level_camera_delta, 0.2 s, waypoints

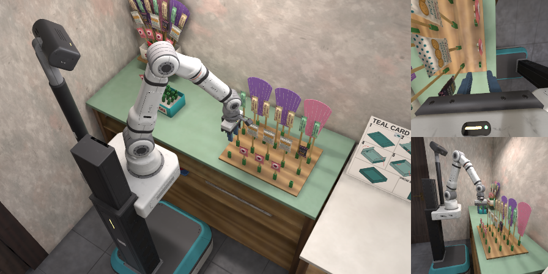R 49 1374 1106, 3 100 -1, -55 1 -83, 34. Base. Camera 1566, -4 78 63, 100 5 0

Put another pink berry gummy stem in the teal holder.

R538507471501499502500 B500500500
